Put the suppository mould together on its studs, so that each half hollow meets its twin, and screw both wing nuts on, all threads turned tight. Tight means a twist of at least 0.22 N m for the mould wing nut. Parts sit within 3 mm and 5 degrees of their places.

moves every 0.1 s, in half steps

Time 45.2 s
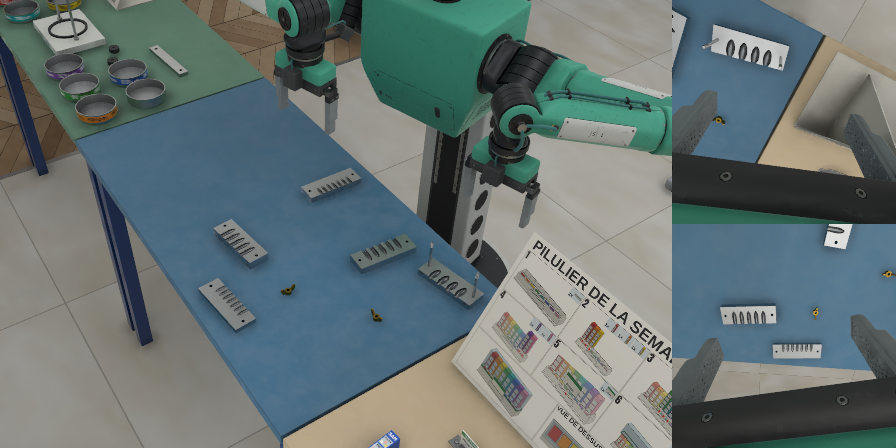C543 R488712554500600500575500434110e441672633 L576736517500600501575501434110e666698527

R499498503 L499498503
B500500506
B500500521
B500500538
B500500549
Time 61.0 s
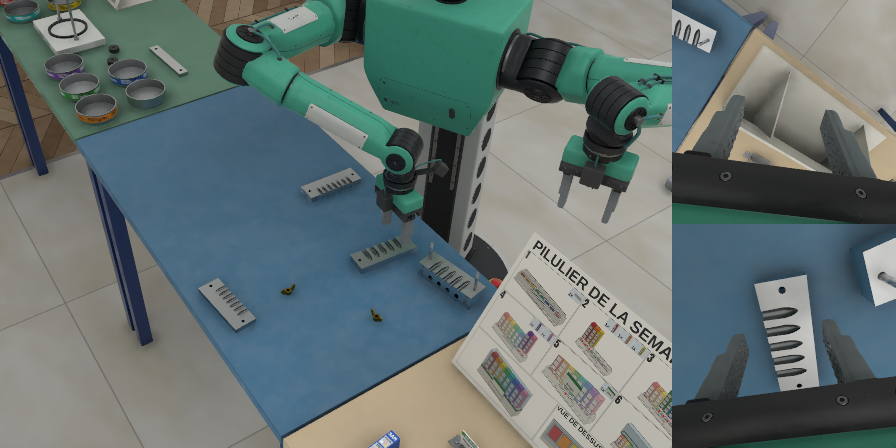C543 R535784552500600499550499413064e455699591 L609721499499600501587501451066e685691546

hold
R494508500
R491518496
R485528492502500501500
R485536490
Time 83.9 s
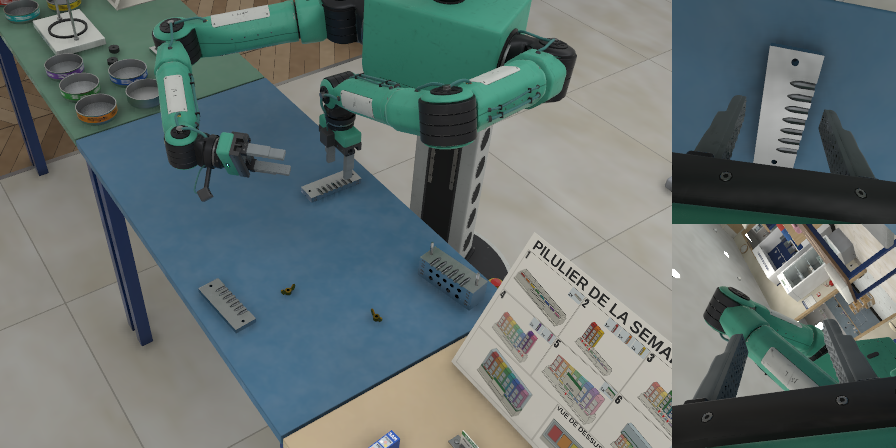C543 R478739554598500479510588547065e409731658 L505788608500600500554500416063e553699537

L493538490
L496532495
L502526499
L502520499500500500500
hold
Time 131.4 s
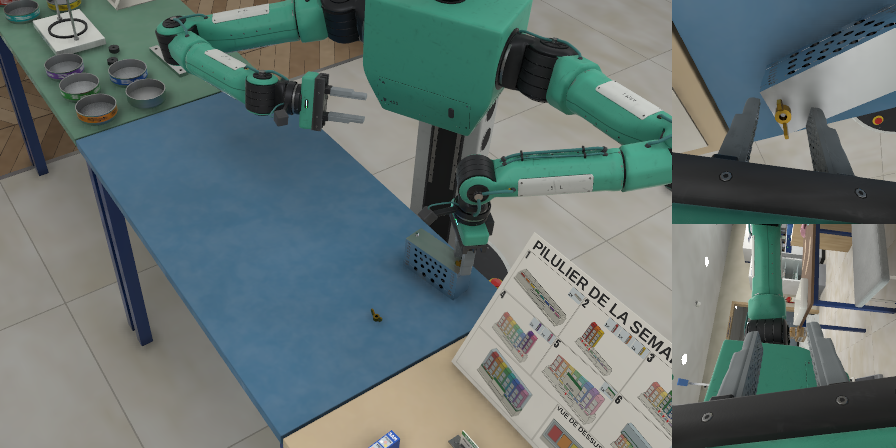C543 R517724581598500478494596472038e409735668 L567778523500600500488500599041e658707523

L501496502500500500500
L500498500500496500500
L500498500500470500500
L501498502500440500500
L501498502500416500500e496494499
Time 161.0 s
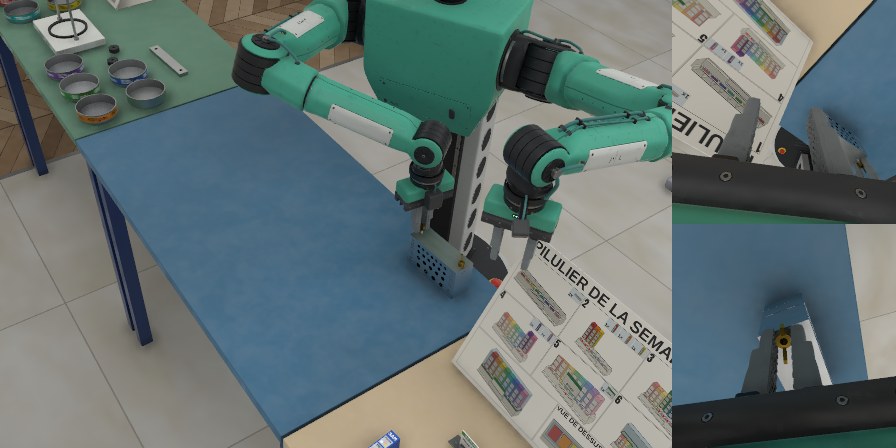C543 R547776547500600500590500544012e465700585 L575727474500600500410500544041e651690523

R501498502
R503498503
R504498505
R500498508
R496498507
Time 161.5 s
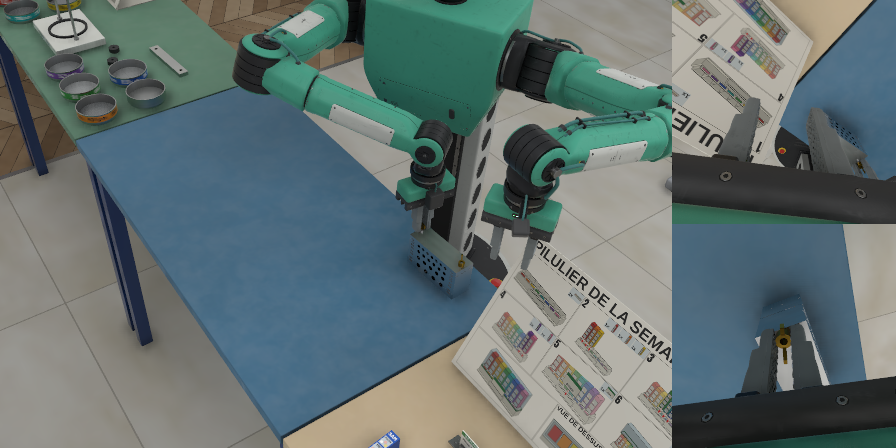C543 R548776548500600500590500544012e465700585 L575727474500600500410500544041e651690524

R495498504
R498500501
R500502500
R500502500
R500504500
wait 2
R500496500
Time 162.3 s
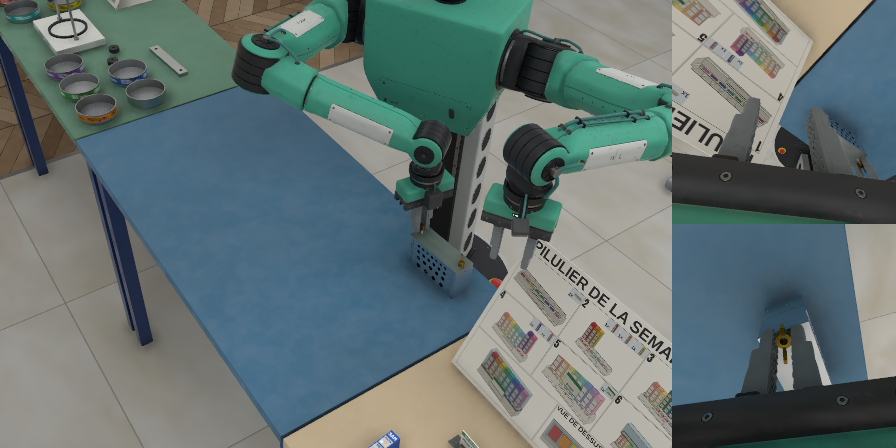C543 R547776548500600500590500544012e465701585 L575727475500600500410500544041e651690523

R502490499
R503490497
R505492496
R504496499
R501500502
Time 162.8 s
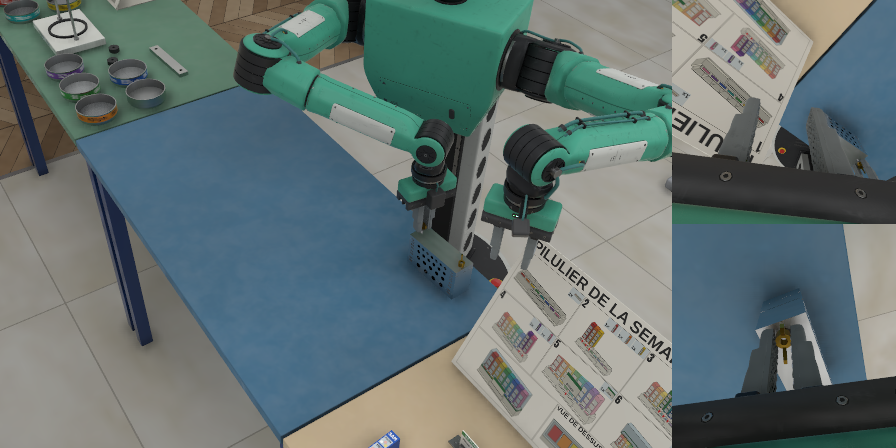C543 R548774546500600500590500544012e466700585 L575727474500600500410500544041e651690523

R499502502
R499504502
R499504502
R501504502
R501504502
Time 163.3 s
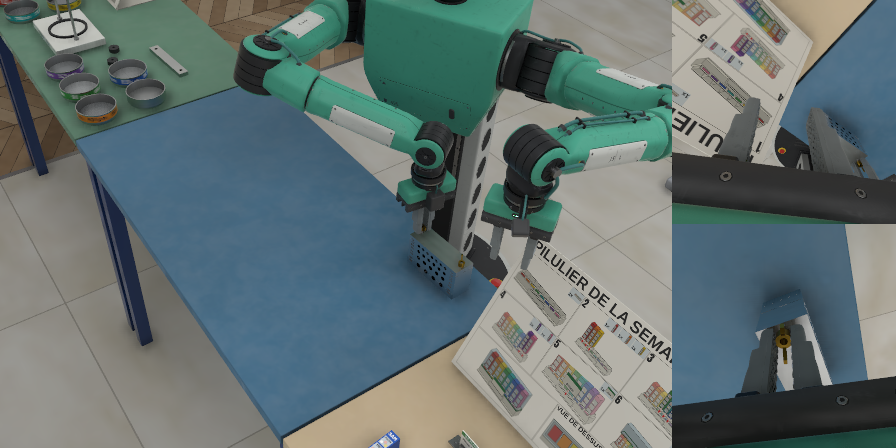C543 R548776546500600500590500544012e466701585 L575727474500600500410500544041e651690524

R499504504
R499506504
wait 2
R499502502
R499498502
R501498502
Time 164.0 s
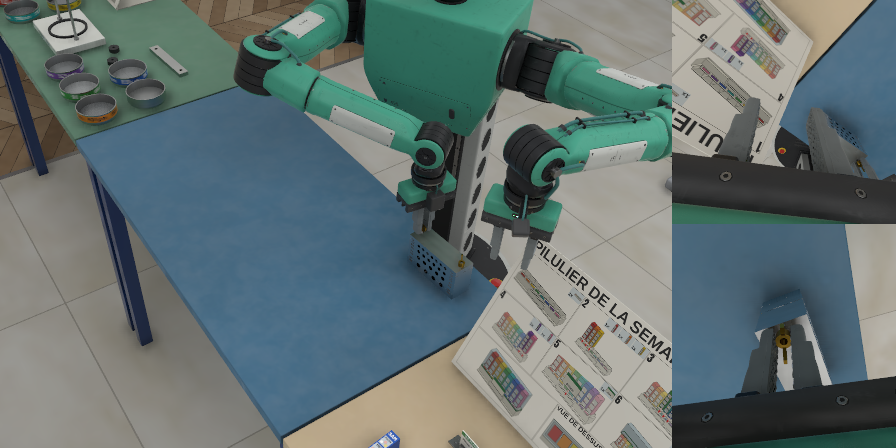C543 R548776546500600500590500544012e466701585 L575727474500600500410500544041e651690523

hold
R501500502
R499502502
R499504502
R499506502
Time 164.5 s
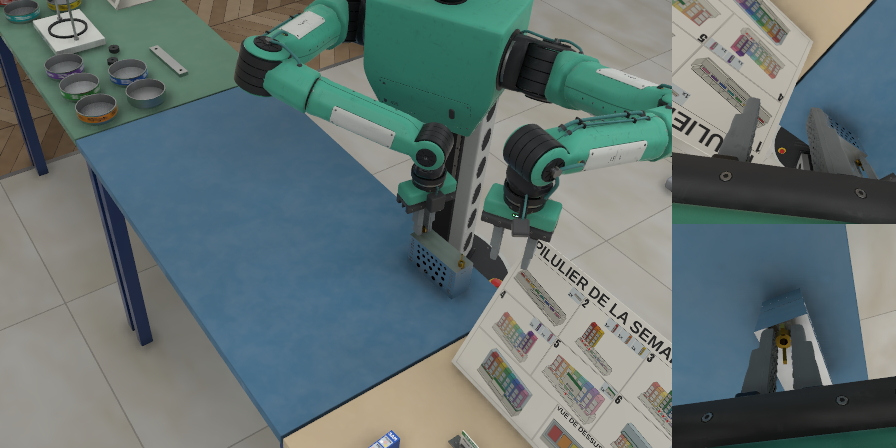C543 R548776546500600500590500544012e466701585 L575727474500600500410500544041e651690524

hold
hold
R499502502500532500500e506496498
R499502502500566500500
R499500502500592500500
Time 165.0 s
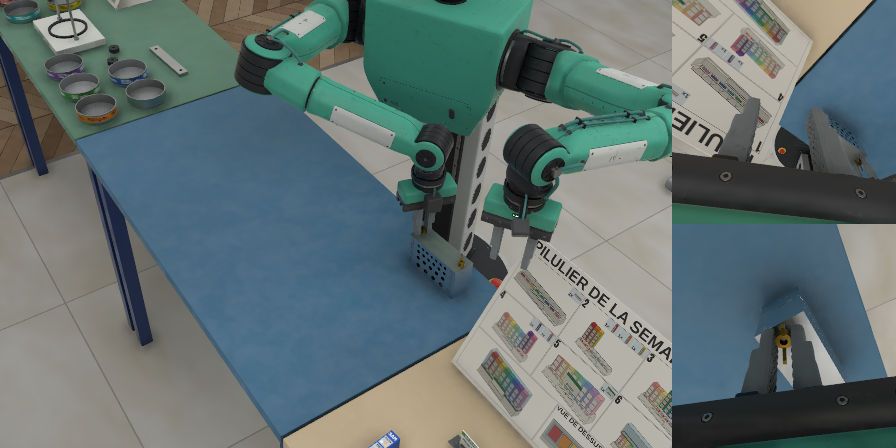C543 R548777546500600500598500521012e466700585 L575727474500600500410500544041e651690523

R497500503499608498500e506486500
R497500503499614498500
R497500503500616500500
R497500505500616500500e509478502
R497500505500616500500
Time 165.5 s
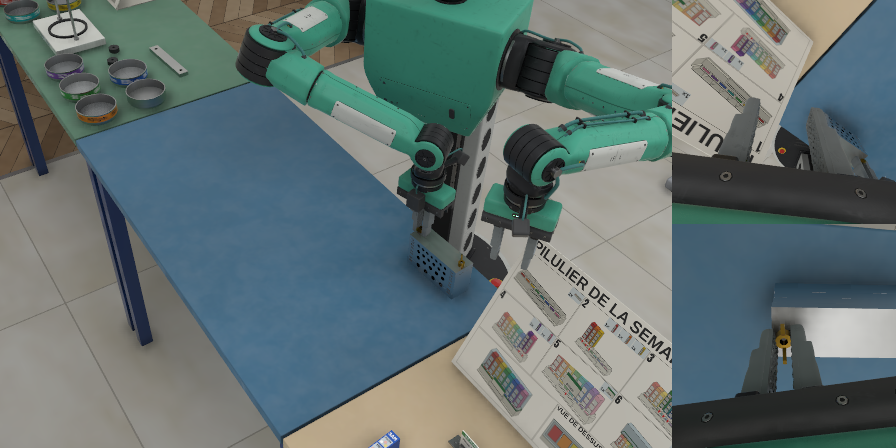C543 R548777546500600499567500426012e468695585 L575727474500600500410500544041e651690523

R497500505500616500500
R497500505499616498500e511476503
R497500505499616498500
R498500507500616500500
R498500507500616500500
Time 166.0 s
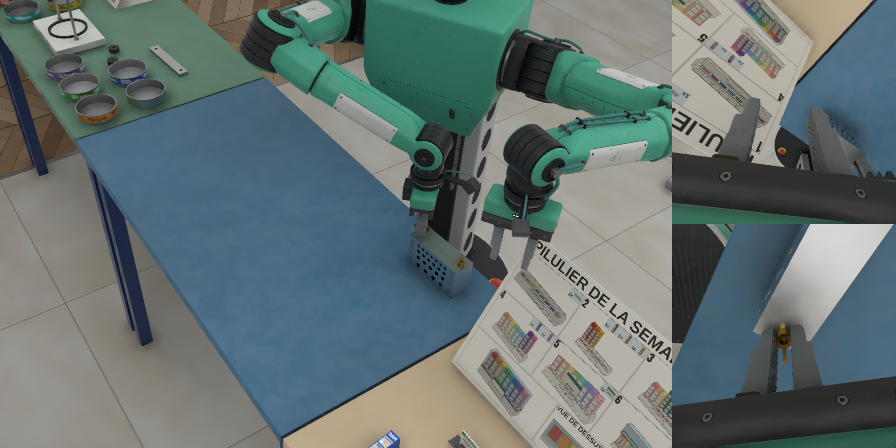C543 R548777546500600499465499406012e471688586 L575727474500600500410500544041e651690523

R498500507500616500500e522468504
R500500506500616500500
R500500506502616499500
R500500506502616499500
R500500506500614500500e531464506
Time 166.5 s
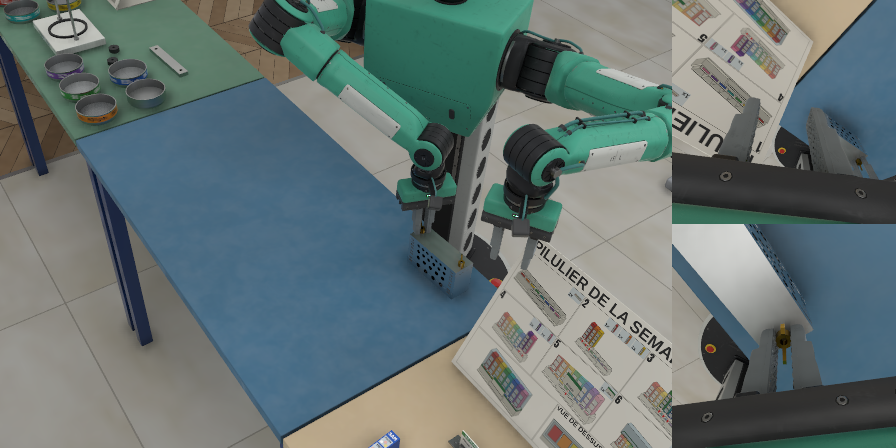C543 R548777546500600499401500487012e476679588 L575727474500600500410500544041e651690523

R500500506500614500500
R500498506502616499500
R500498506502616499500
R501498504500616500500e545462510
R501498504500616500500e533476507
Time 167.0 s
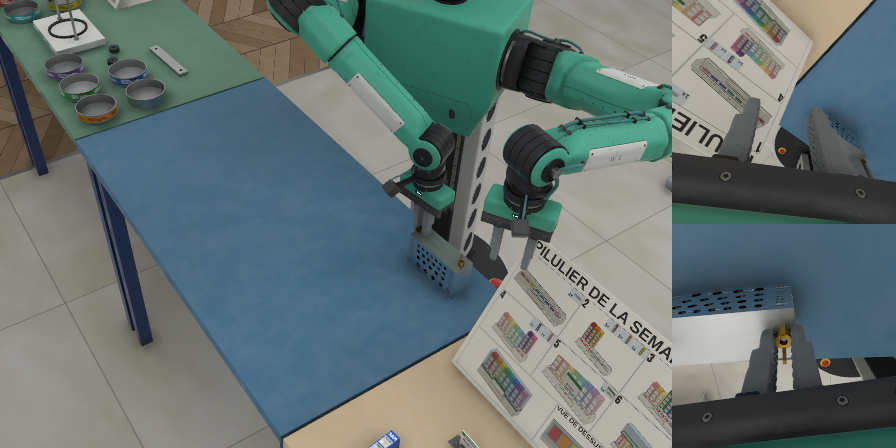C543 R549777546500600500442500582012e486668591 L574727474500600500410500544041e651690523

R501498504500614500500e522486504
R499498502500598500500
R499498502500578500500
R499498502500546500500
hold
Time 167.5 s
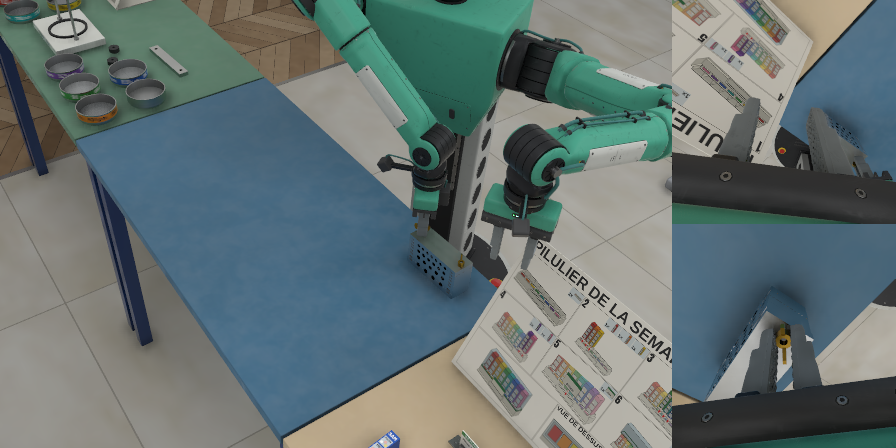C543 R549777546500600500518501598012e493663593 L575727474500600500410500544041e651690523

hold
R499498502500500500529
hold
hold
hold
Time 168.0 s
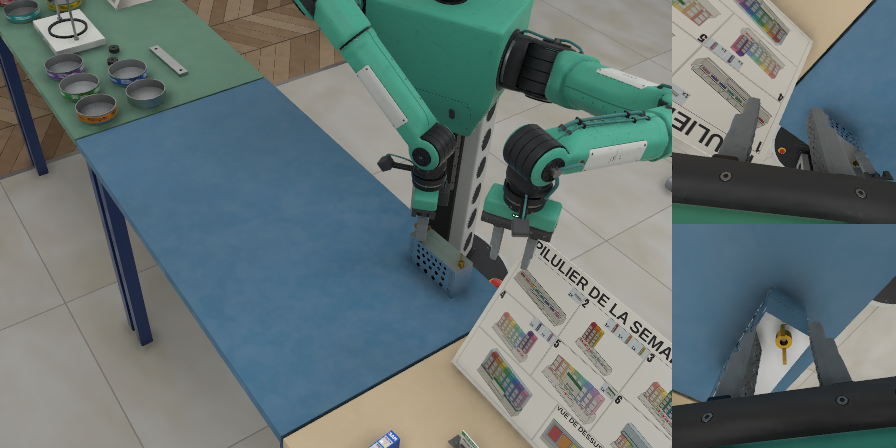C543 R549777546500600500519500598041e493663593 L575727474500600500410500544041e651690523

R501498502500494500500
R501498502500468500500
R499498502500438500500
R499498502500412500500
R499498502500396500500
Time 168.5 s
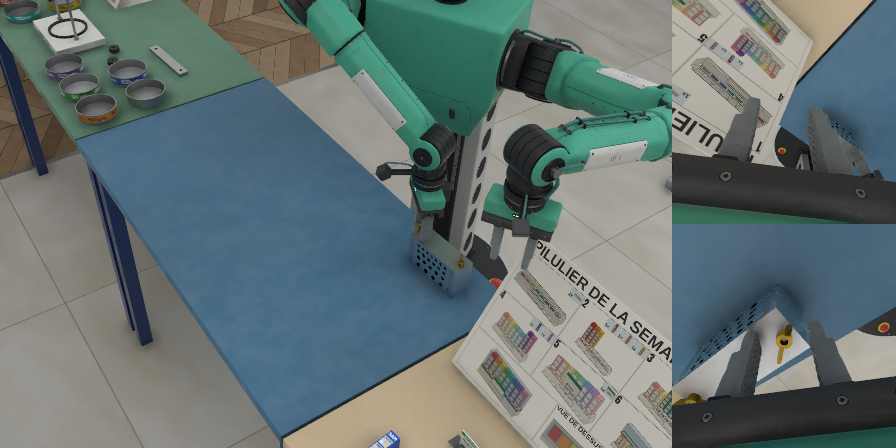C543 R549777546500600500477500597041e487667591 L575727474500600500410500544041e651690523

R499498502500390500500
R499500502500390500500
R499500502500388500500
R499498504498388501500
R499498502498388501500
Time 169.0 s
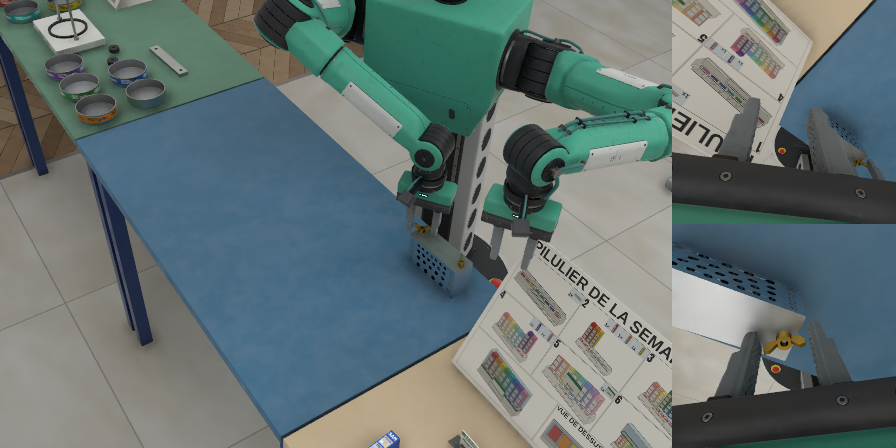C543 R548777546499600500404500528041e477678588 L575727474500600500410500544041e651690523

R501498502500386500500
R501498502500388500500e481534493
R499498502500388500500
R499498504500388500500
R499498502500388500500
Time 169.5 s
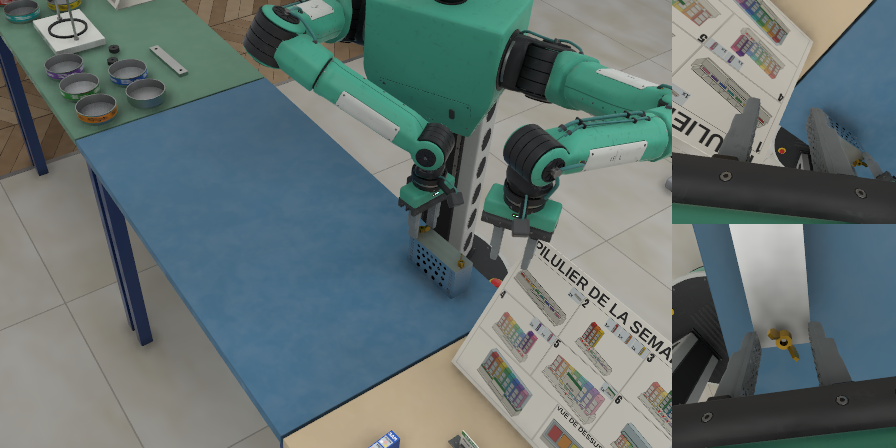C543 R549777546500600500429499429041e472687586 L575727474500600500410500544041e651690524

R499498502500388500500
R501498502500388500500e490528495
R501498502500388500500
R499498502498388501500
R499500502498386501500
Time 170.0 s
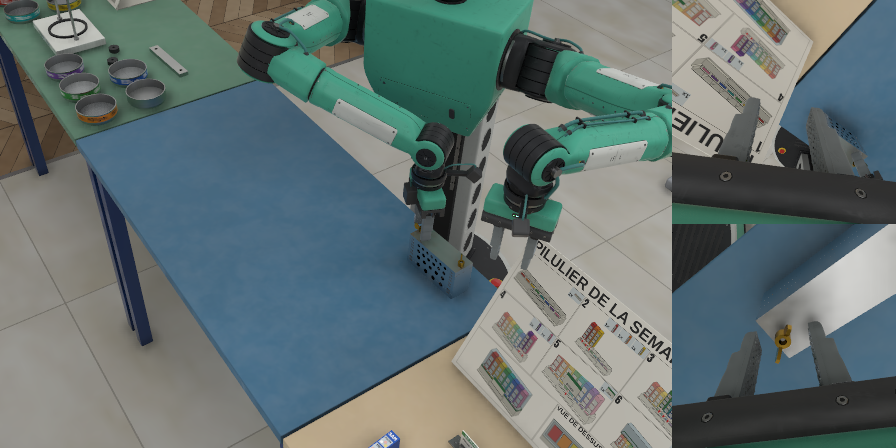C543 R548776546500600499528499404041e468694585 L575727474500600500410500544041e651690524

R499498502500388500500e493520498
R499498502500388500500
R499496504501388502500
R499498504501388502500
R501500502500388500500
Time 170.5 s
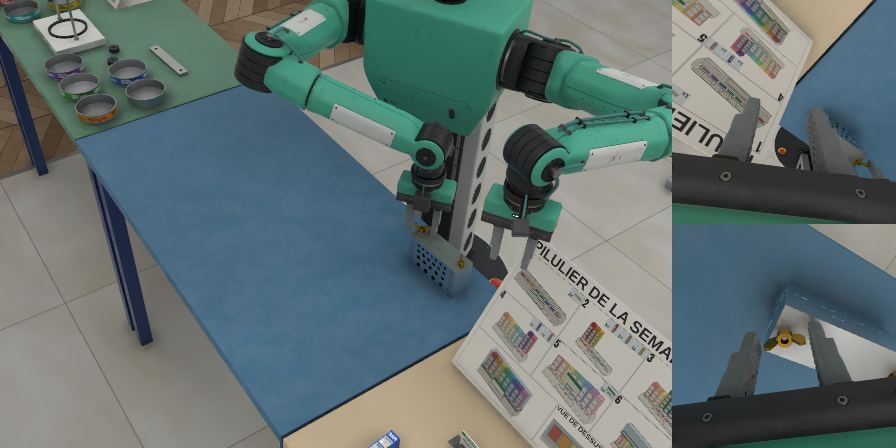C543 R548776546500600500597500478041e466700585 L575727474500600500410500544041e651690524

R501498502500388500500e496514499
R499498502500390500500
R499498502498404501500
R499498502498422501460
R499498502500456500500
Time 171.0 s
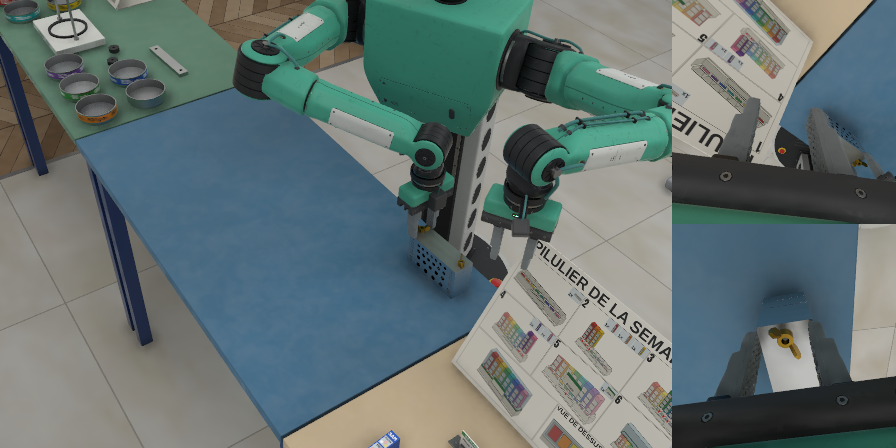C543 R548776546500600499576500565041e465704585 L575727474500600500410500544041e651690524

R499498504500486500500
hold
R501498502
hold
R501498502500506500500
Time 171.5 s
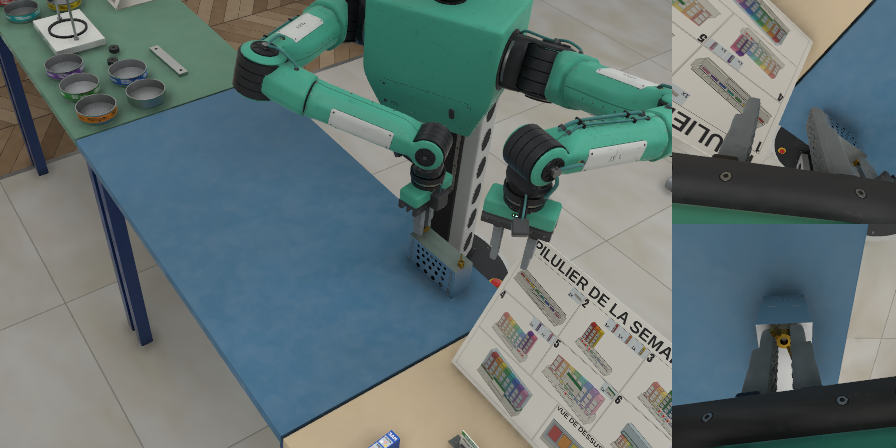C543 R548776546500600500572500569012e465704585 L574727474500600500410500544041e651690524

R501498502500532500500
R501498502500564500500
R501498502500592500500e504484501
R499498502500610500500
R499498502500616500500
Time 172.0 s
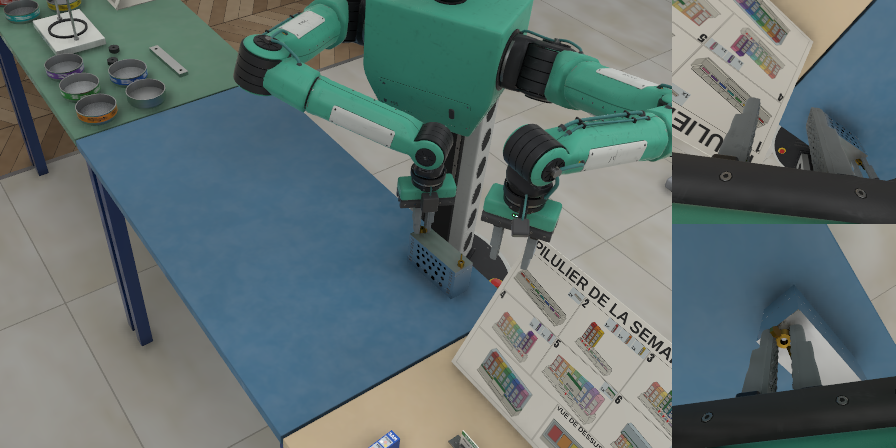C543 R548776546500600499600500501012e466701585 L575727474500600500410500544041e651690524

R499498502500616500500
R499498502499618498500e508484500
R499498502499618498500
R499498502499618498500
R499498502499618498500e511480501
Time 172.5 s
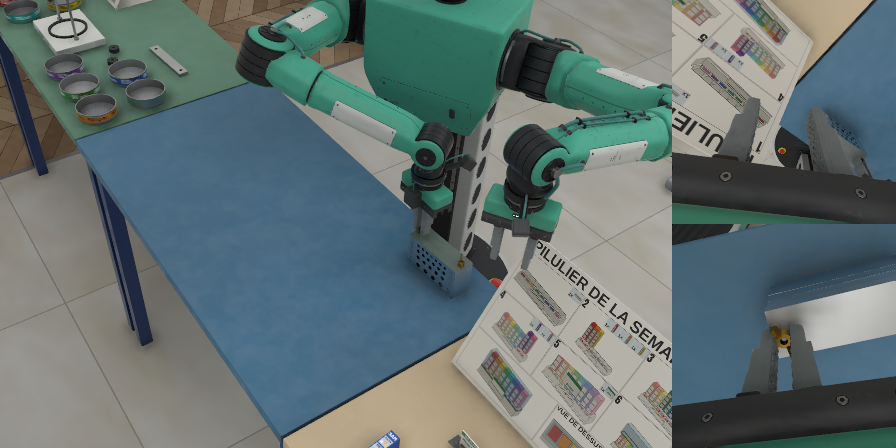C543 R548776546500600499545500411012e467696585 L575727474500600500410500544041e651690524

R499498502500618500500
R499498502500618500500
R499498502499618498500e511476503
R499498502499618498500
R499498502500618500500
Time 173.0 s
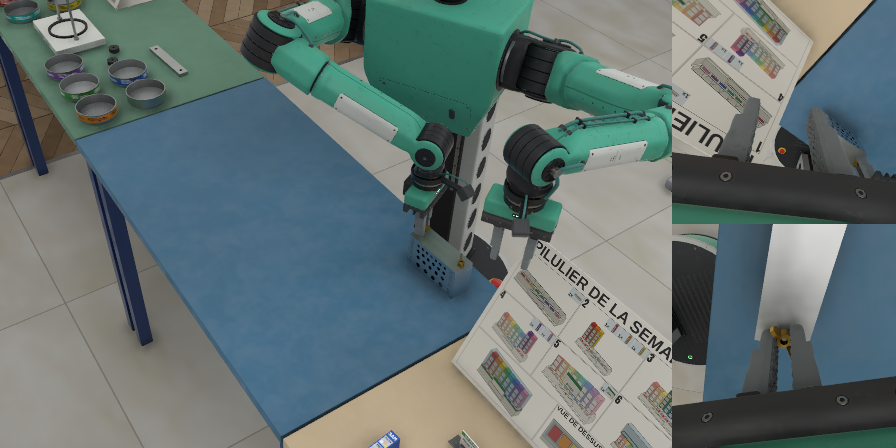C543 R548776546500600500439500420012e470689586 L575727474500600500410500544041e651690523

R499498502500618500500
R499498504500618500500e520468505
R499498504500616500500
R499498504500616500500
R499498504500618500500
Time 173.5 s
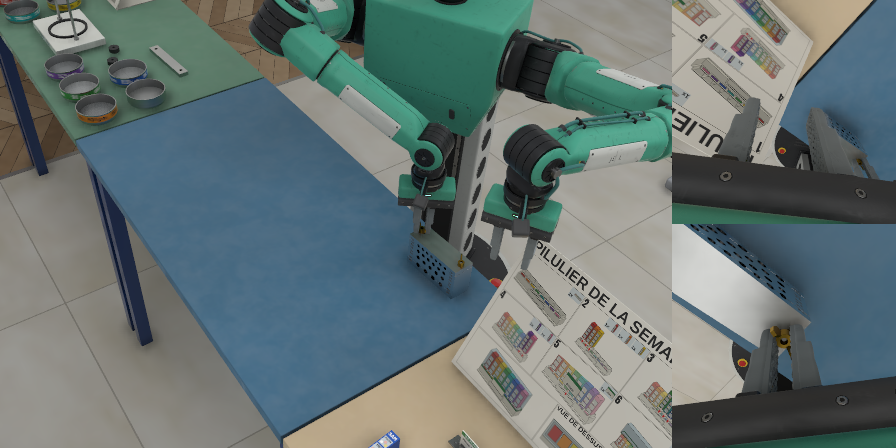C543 R548776546500600500402500519012e475680588 L575727474500600500410500544041e651690523

R499498504500618500500
R499498504500618500500e534462509
R499498504500618500500
R499498504500616500500
R499498504500618500500
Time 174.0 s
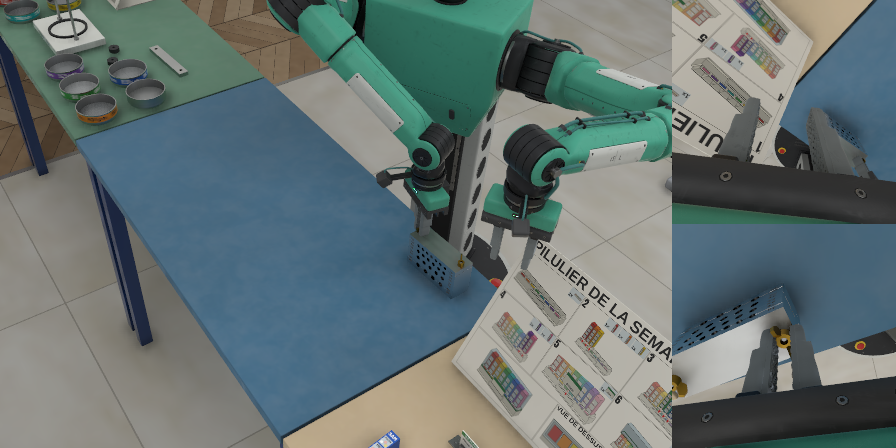C543 R548777546500600500474500597012e484669590 L575727474500600500410500544041e651690523

R499498504500616500500
R501498504500600500500
R501498504500580500500
R499498504500546500500
R499498502
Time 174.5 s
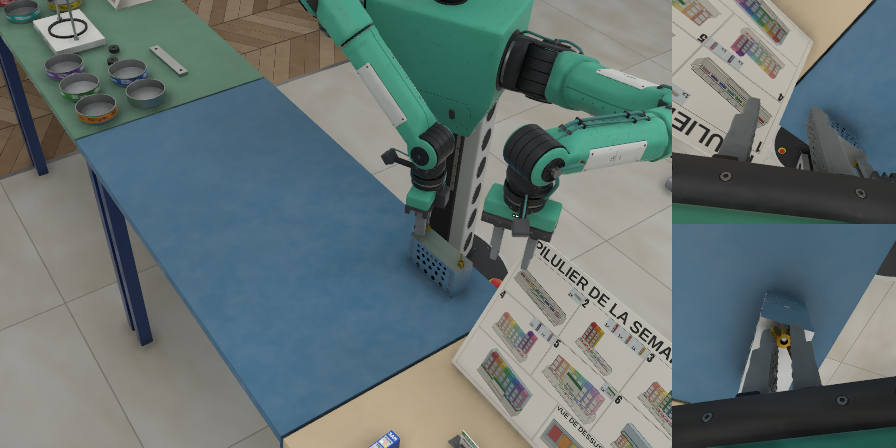C543 R548777546500600500543500590012e494661594 L575727474500600500410500544041e651690523

hold
hold
R499498502500500500529
hold
hold
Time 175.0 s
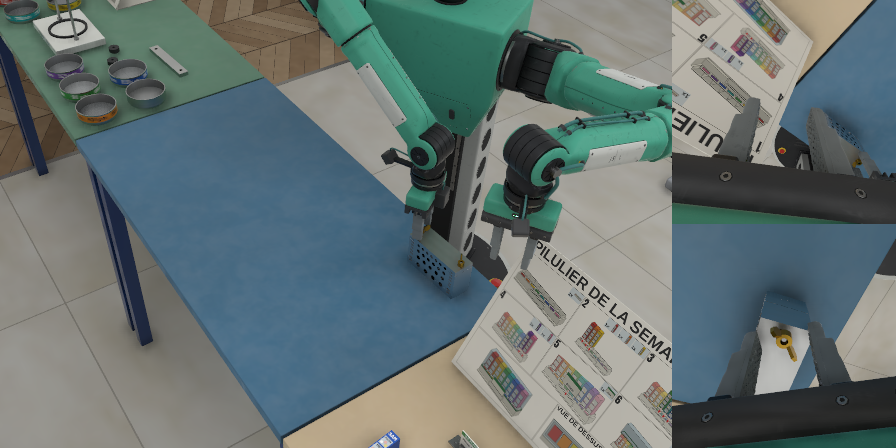C543 R548777546500600500543500590041e494661594 L575727474500600500410500544041e651690524

hold
R501498502500482500500
R501498502500454500500
R499498502500428500500
R499498502498406501500
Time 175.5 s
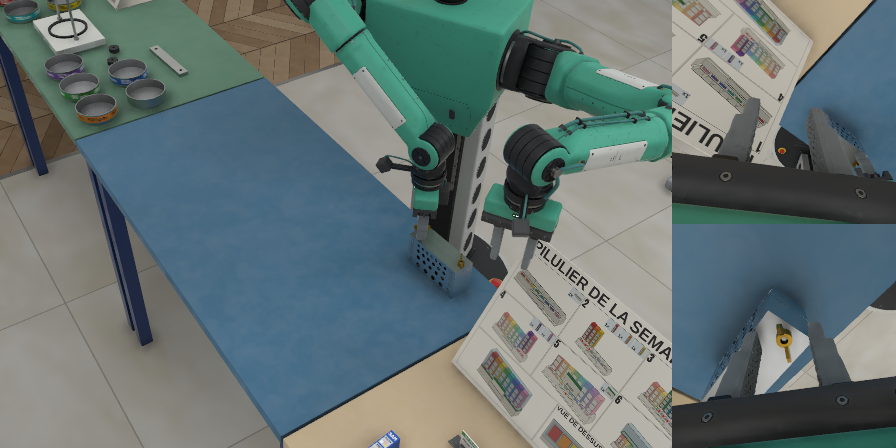C543 R548776546500600500504500600041e490664592 L575727474500600500410500544041e651690523

R499498502498394501500
R499498502500392500500
R501500504500392500500
R501500502500390500500
R499498502498392501500
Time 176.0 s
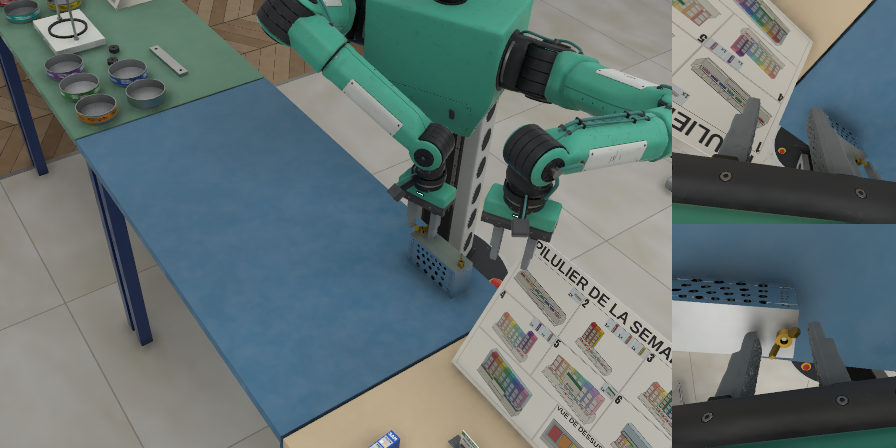C543 R548777546500600500416500554041e479675589 L575727474500600500410500544041e651690523

R499498502498392501500
R499498504500392500500
R499498502500392500500
R499500502500392500500e483532492
R501500502500392500500
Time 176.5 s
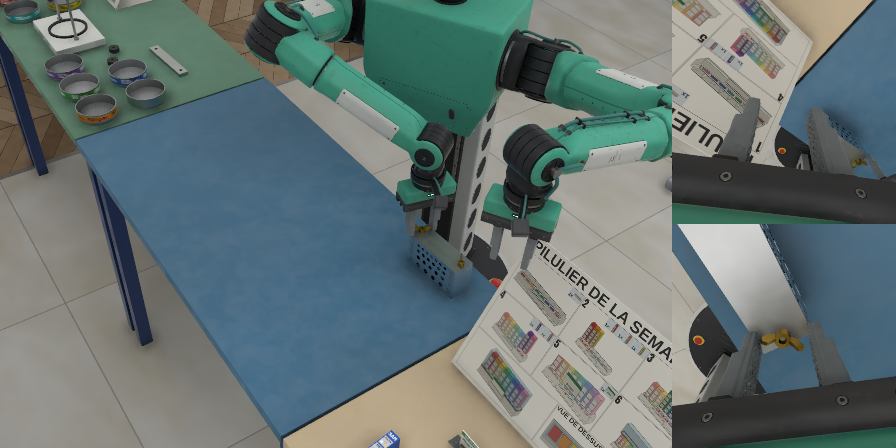C543 R548777546500600500410500456041e473684587 L574727474500600500410500544041e651690524

R501498502498390501500
R499498502498390501500
R499498502500392500500
R499498502500392500500e492528494
R501498502500398500500
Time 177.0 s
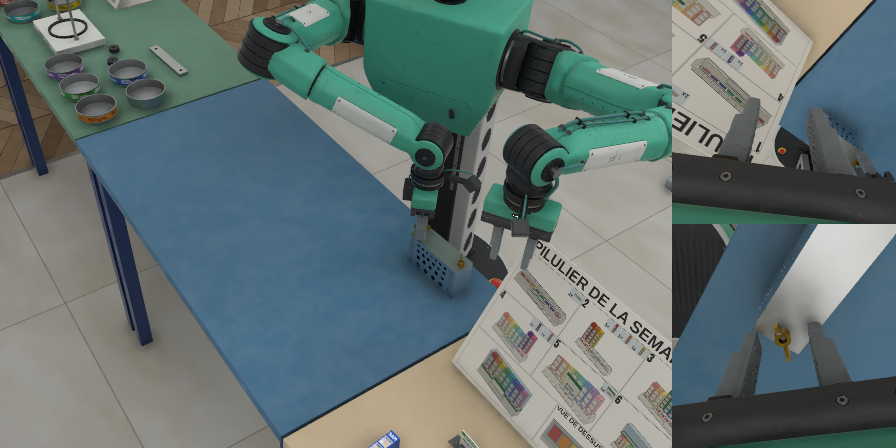C543 R548776546500600499491499400041e469692586 L574727474500600500410500544041e651690524

R501500504500414500500
R499500502500442500460
R499498502500474500500
hold
hold
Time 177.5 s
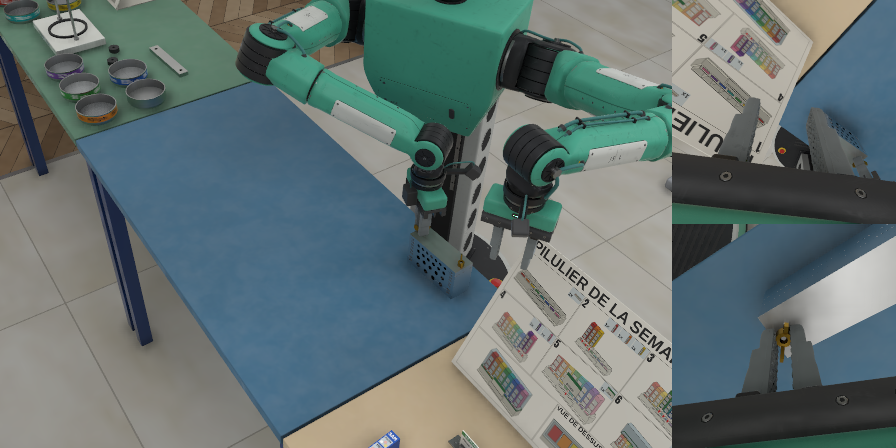C543 R548777546500600500526500404012e468695585 L575727474500600500410500544041e651690524

R501498502498516501500
R501498502500546500500
R501498502500574500500e509484502
R501498502499596498500
R501498502498606501500
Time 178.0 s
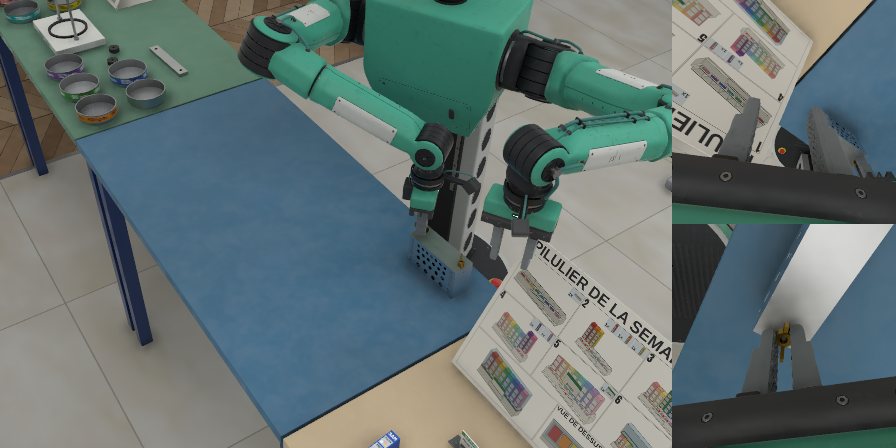C543 R548777546500600500466500406012e469692586 L575727474500600500410500544041e651690524

R501498502498610501500e515474502
R501498502500610500500
R501498502499610498500
R501498502498610499500e518470505
R499498502500610500500
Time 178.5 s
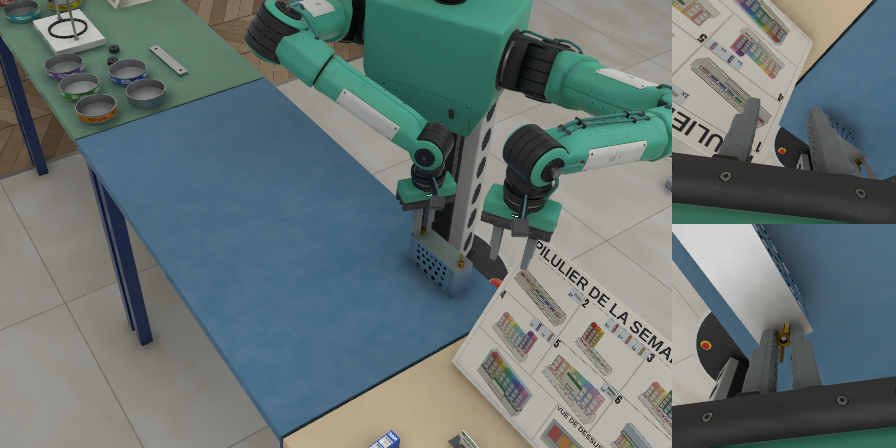C543 R548777546500600500402500482012e473684587 L575727474500600500410500544041e651690524

R499498502500610500500
R498498501500610500500
R498498501500610500500e529464506
R499498502500610500500
R499498502500610500500
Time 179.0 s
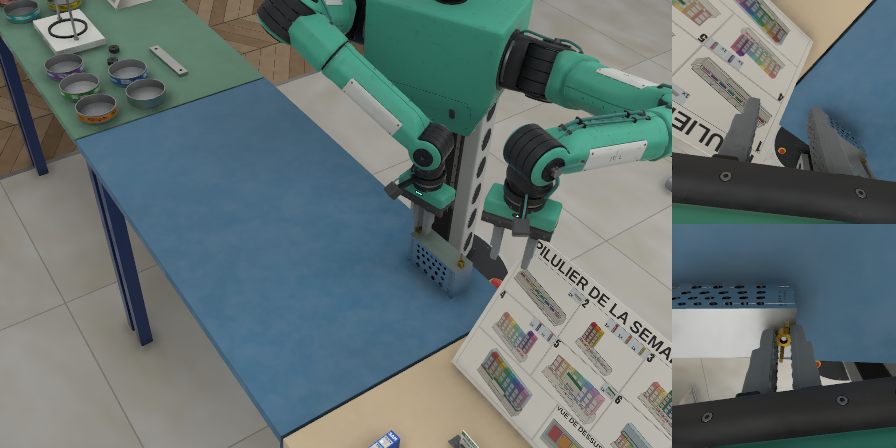C543 R548777546501600500435500576012e480674589 L575727474500600500410500544041e651690523

R499498502501610502500
R499498502501610502500
R499498502500610500500
R499498502500600500500
R497498503500586500500
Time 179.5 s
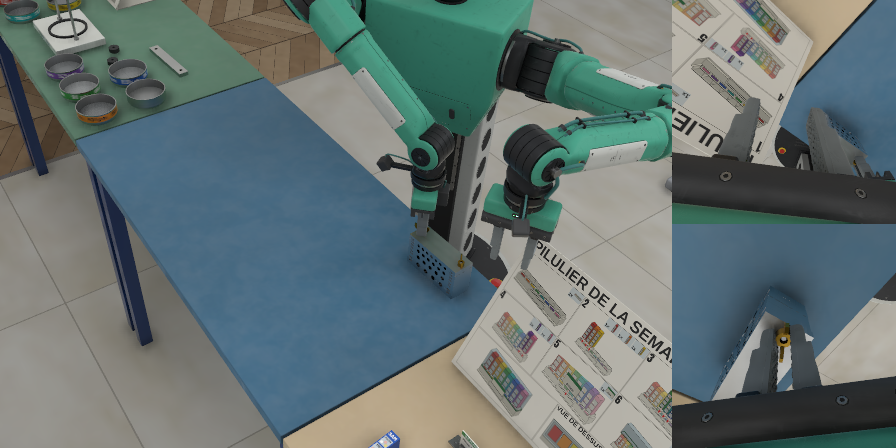C543 R549777546501600500528500596012e490664592 L575727474500600500410500544041e651690523

R497498503501560502500
R497498503501528502500
hold
hold
R499498504500498500529
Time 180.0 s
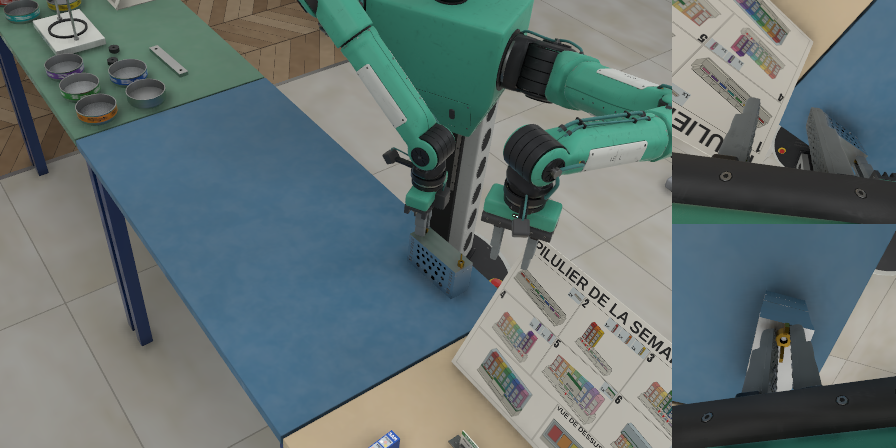C543 R548777546500600500547500588012e494662593 L575727474500600500410500544041e651690523

hold
R499498502
R499498502
R499498502498494501500
R501498502498468501500
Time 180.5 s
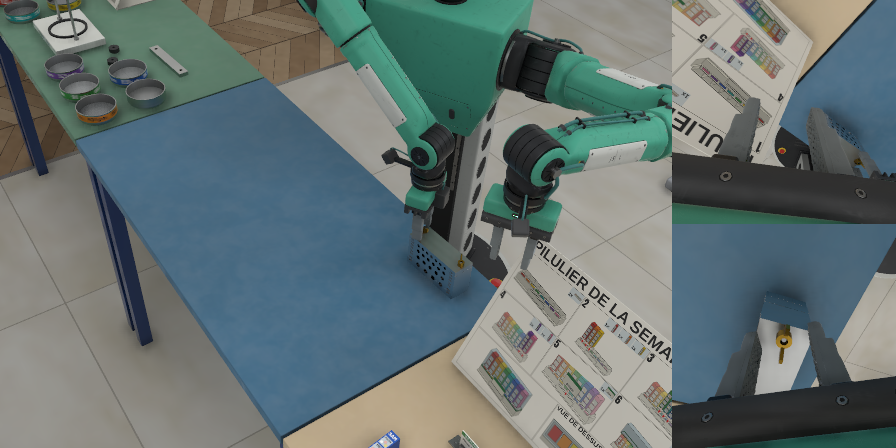C543 R548777546500600499542501591041e494662593 L575727474500600500410500544041e651690523

R501498502500436500500
R499498502500408500500
R499498502500390500500
R499498502500384500500
R499498502498382501500
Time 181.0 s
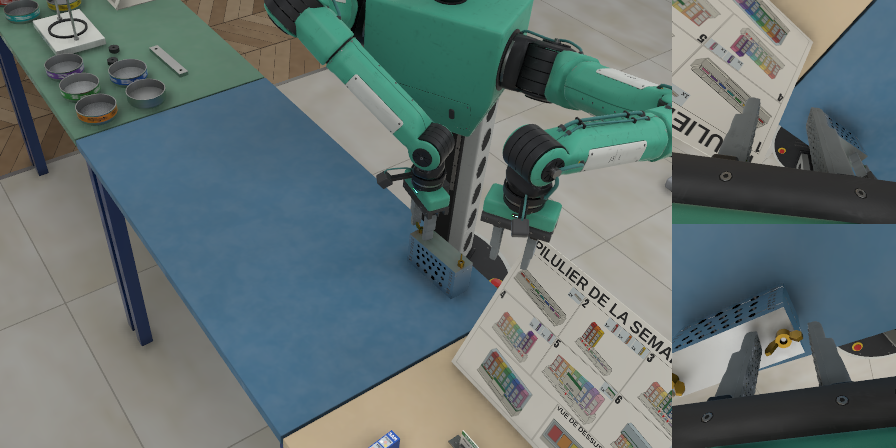C543 R548776546500600500451500587041e483670590 L574727474500600500410500544041e651690523

R499498502498382501500
R501500504500384500500
R499500502500384500500
R499500502498382501500
R499498502498382501500
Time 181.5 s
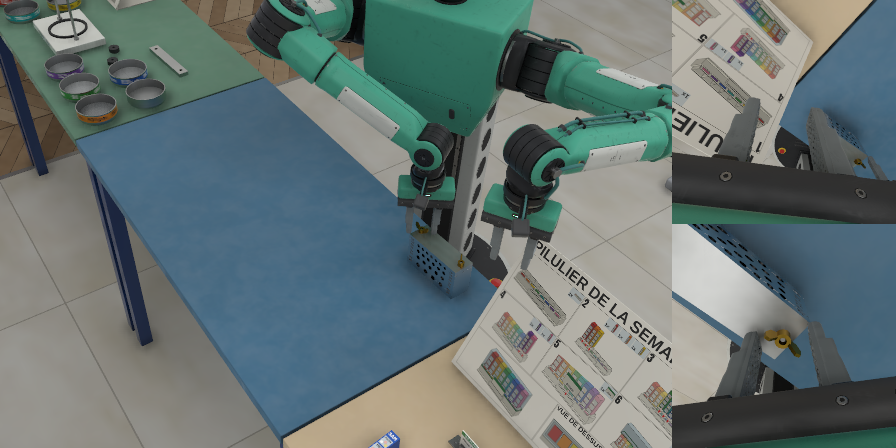C543 R548777546500600499400500494041e474682587 L575727474500600500410500544041e651690524

R501498504500382500500
R499498504500382500500e486532494
R499498502500382500500
R499498502498384501500
R499498502498382501500
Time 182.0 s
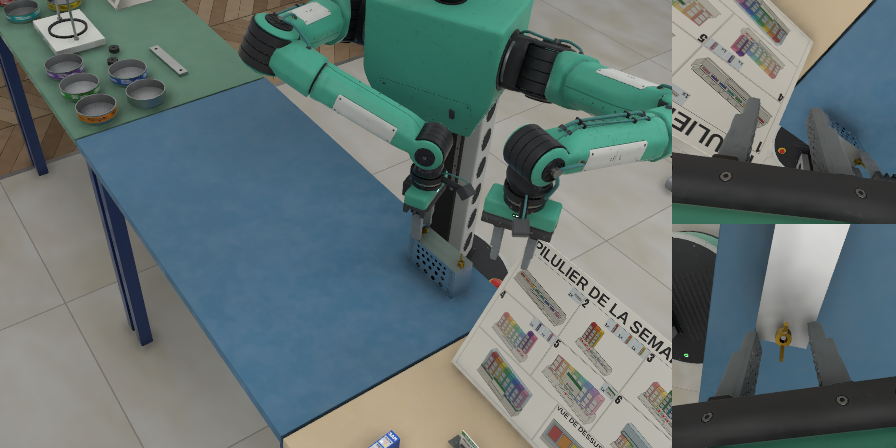C543 R548777546500600499461499408041e469690586 L575727474500600500410500544041e651690524

R501500502500382500500
R501500502501382502500e493524496
R499498502501382502500
R499498504500382500500
R499500502500384500500
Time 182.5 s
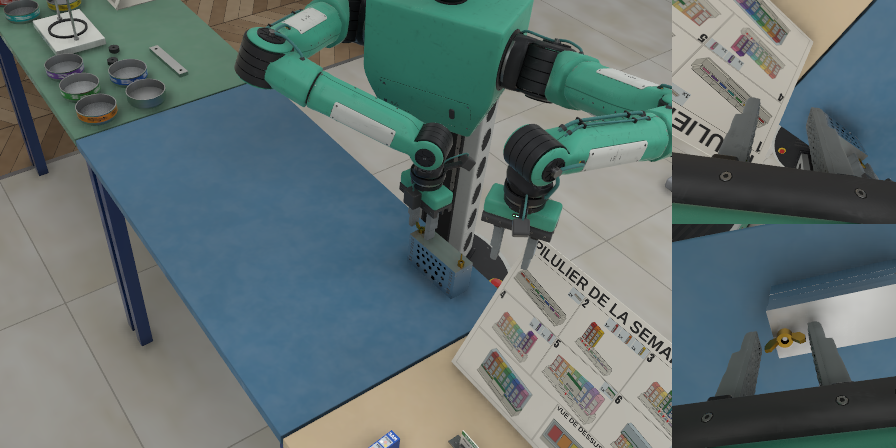C543 R548777546500600500566500425041e467697585 L575727474500600500410500544041e651690524

R499498502498382501500
R501498502500382500500e499518496
R501498502501382502500
R501498504500382500500
R499500504500386500500
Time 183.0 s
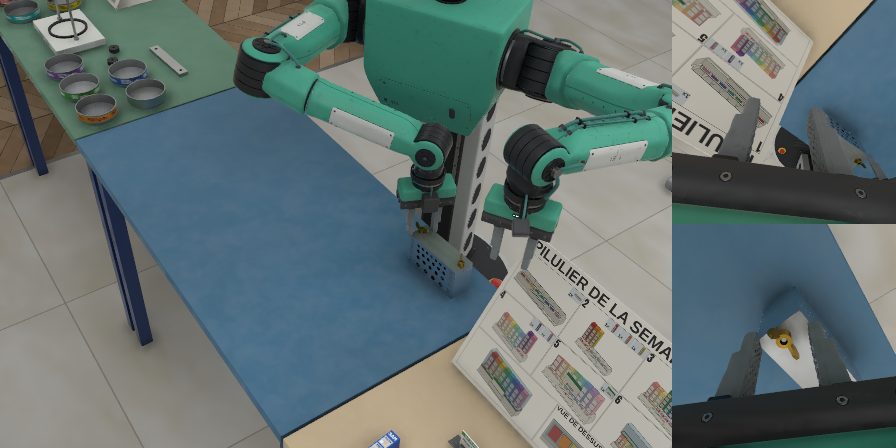C543 R548777546500600500597500525041e465702585 L575727474500600500410500544041e651690524

R497498503498400501500
R499498502498418501460
R499498502500452500500
hold
hold
